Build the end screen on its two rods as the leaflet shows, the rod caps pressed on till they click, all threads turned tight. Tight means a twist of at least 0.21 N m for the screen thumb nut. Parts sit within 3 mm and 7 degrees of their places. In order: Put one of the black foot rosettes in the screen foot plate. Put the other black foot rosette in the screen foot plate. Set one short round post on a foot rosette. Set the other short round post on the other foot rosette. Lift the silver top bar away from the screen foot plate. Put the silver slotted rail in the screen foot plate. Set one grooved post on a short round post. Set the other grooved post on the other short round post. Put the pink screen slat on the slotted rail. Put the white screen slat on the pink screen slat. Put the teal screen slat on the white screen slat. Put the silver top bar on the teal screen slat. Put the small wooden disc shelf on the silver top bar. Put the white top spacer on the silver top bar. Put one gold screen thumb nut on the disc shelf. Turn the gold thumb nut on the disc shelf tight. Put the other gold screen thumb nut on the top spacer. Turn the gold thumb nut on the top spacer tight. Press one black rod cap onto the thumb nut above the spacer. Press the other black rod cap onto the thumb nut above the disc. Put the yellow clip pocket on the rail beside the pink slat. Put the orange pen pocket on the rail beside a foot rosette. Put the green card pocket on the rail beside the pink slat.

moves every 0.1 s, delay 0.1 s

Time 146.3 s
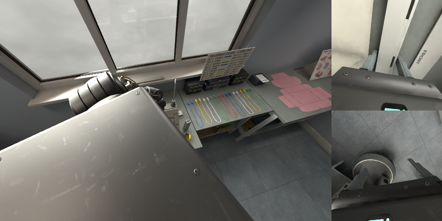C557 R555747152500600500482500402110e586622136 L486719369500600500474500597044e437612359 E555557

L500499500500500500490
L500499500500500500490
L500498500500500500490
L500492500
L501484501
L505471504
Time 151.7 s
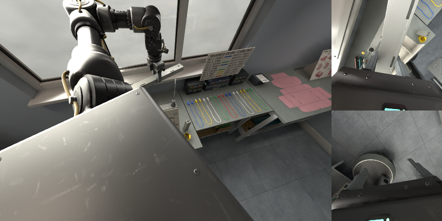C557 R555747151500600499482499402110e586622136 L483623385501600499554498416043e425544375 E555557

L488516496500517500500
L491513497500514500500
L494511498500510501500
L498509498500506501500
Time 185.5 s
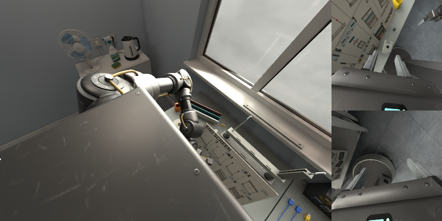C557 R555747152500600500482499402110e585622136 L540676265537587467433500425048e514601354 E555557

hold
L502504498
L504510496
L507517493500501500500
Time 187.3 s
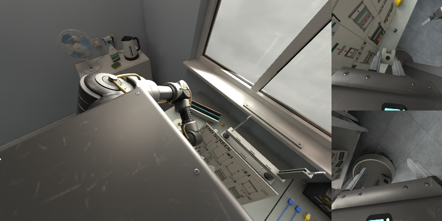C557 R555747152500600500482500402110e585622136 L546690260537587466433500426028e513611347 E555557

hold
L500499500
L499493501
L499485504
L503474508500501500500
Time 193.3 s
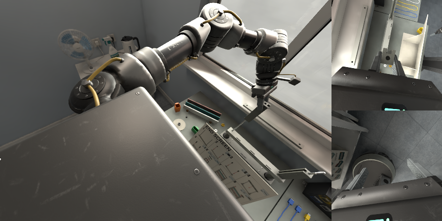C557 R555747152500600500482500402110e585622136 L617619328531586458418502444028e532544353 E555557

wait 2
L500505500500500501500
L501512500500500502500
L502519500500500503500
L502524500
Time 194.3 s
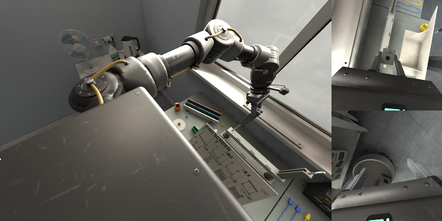C557 R555747152500600500482500402110e585622136 L618638328528587459417499444028e538557348 E555557

L500546500
L500543499
L500534500
L499524500
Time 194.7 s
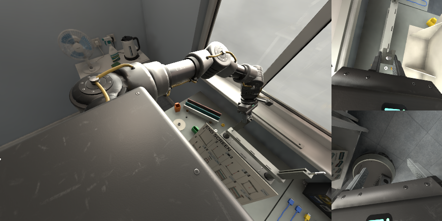C557 R555747152500600500482499402110e585622135 L618655327528586458417499444028e539568344 E555557

L499514500
L499509500
L500505500
hold
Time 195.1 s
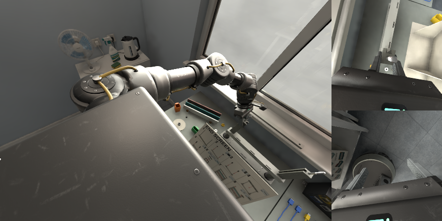C557 R555747152500600500482499402110e585622136 L618663327528587459417500444028e541574340 E555557

hold
L500501500500500500512
hold
hold
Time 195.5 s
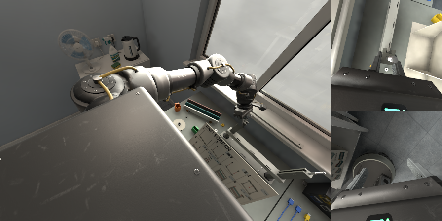C557 R555747152500600500482500402110e586622136 L618663328528587459417500444029e541574340 E555557

hold
L500498501
L498493503
L495486507
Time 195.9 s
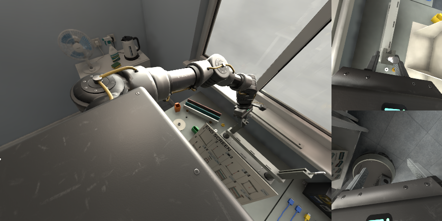C557 R555747152500600500482500402110e585622136 L618663328528587459417500444040e541574340 E555557

L492478511
L489473514
L486477514500499500500
L480487514500497500500
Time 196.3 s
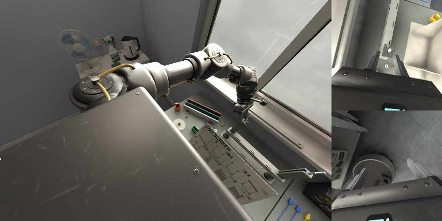C557 R555747152500600500482500402110e585622136 L615655332528587459418500443040e537567347 E555557

L469498517500495501500
L459504521500493501500
L452509523500492501500
L450510523500492500500
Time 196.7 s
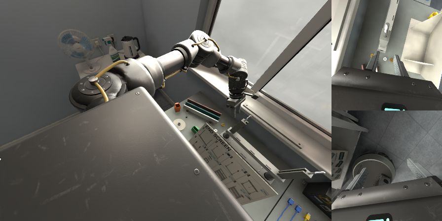C557 R555747152500600500482500402110e585622136 L603653339530587461422500438040e524563361 E555557

L449512523501491501500
L450512522501490501500
L450512522501490501500
L450512522500490501500
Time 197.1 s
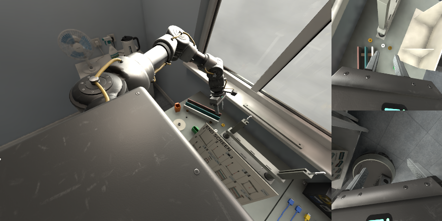C557 R555747152500600500482500402110e585622135 L582657349535588467431500428040e503565374 E555557

L448513523500490501500
L449513523500490501500
L450513523501489501500
L450513523501489501500e454500506
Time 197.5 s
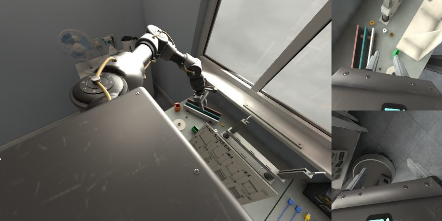C557 R555747151500600500482500402110e586622135 L558663360539589474444500417040e477567382 E555557

L450513523500489501500
L450513522500489502500
L449513522501488502500
L450513523501488501500
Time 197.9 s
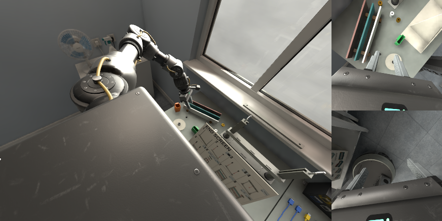C557 R555746152500600500482500402110e585622136 L539668369540589480457500410040e462567383 E555557

L449514523500489501500
L449513523500489501500
L449513523500489501500
L449513523500489502500
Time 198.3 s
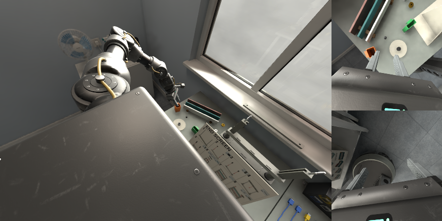C557 R555746152500600500482500402110e586622135 L518674379542590488473500404040e444568381 E555557

L450513523501489502500
L449513523501488501500
L449513522500489501500
L449513522500489501500
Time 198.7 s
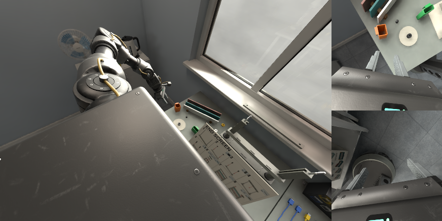C557 R555746152500600500482500402110e586622135 L496679389541591496489500401040e430567377 E555557

L449514523500489501500
L449514523500489501500
L450513522500490501500
L448513523500490502500
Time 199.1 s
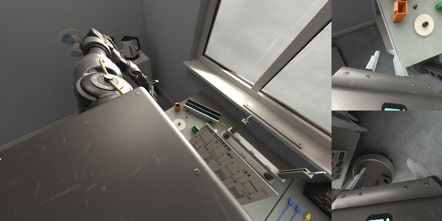C557 R555746152500600500482500402110e586622135 L472686400540592502507500400040e422567373 E555557

L448513522500491502500
L449513522500491501500
L454512520501492501500
L460510518500493501500
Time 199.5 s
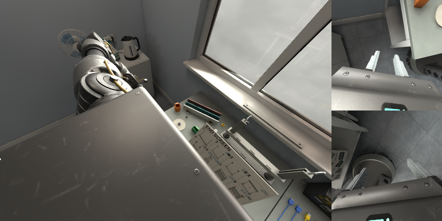C557 R555746152500600500482500402110e586622135 L453690408538592507519499402040e421570372 E555557

L470507513500495501500
L481505508500497500500
L491502504
L497501501
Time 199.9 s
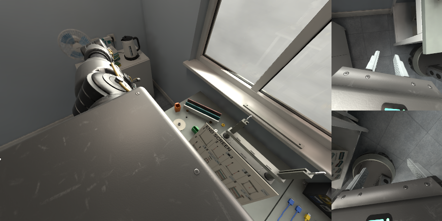C557 R555746151500600500482500402110e586622135 L439694414536593509526499404040e421575372 E555557

hold
hold
hold
B500500495
B500500485
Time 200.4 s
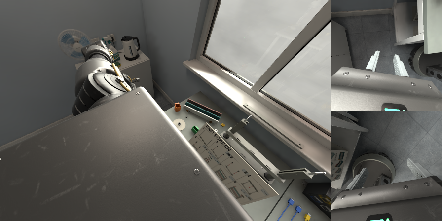C557 R555746152500600500482500402110e586622135 L439694414536593510527500404040e421575372 E555557

B500500473
R500500499 L502499500 B500500462
B500500452
L502500500 B500500444
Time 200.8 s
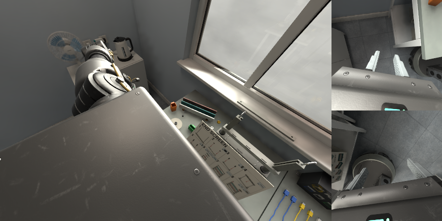C557 R555746151500600500482499402110e586622135 L439694414536593510527500404040e422575371 E555557

B500500437
R499500500 L501500500 B500500430
B500500424
L501499500 B500500422
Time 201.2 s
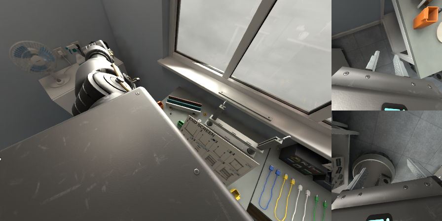C557 R555746151500600499482499402110e586622135 L439694414536593510527500404040e422575372 E555557

B500500421
B500500420
R500500499 L500500500 B500500421
B500500426
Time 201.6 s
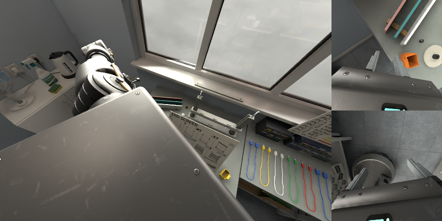C557 R555746151500600500482499402110e585622135 L439694414536593510527500404040e422575372 E555557

B500500430
B500500437
L499500500 B500500444
R500500501 B500500453
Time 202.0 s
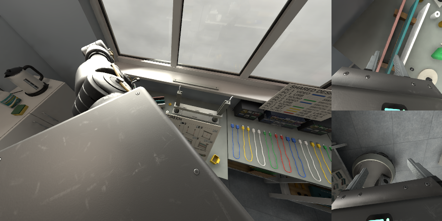C557 R555746151500600500482500402110e585622135 L439694415536593510527500404040e422575372 E555557

L499500499 B500500462
B500500473
L498500500 B500500484
R501500500 L497500500
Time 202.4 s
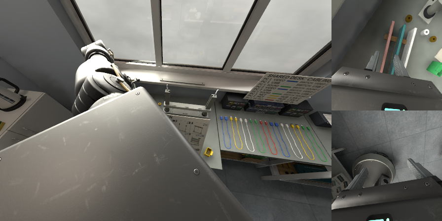C557 R555746151500600500482500402110e585622135 L439694414536593510527500404040e422575372 E555557

hold
hold
hold
R500500500
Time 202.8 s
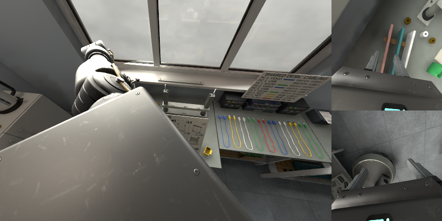C557 R555746151500600500482500402110e586622135 L438694414536593510527500404040e422575371 E555557

hold
hold
L503505500500500500489
L507512501
L511520503
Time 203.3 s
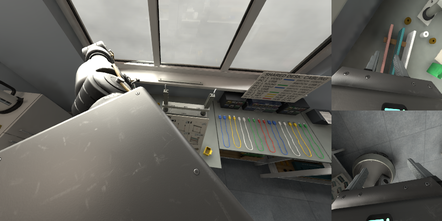C557 R555746152500600500482500402110e586622135 L440696414536593510526500404033e422576372 E555557

L514526503500501500500
L514528503
L512526503
L508521502
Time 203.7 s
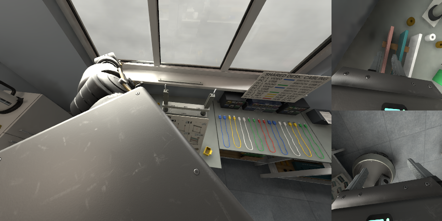C557 R555746151500600500482499402110e585622135 L445707416537593509526499403029e430591370 E555557

L505515501
L502507501
hold
hold
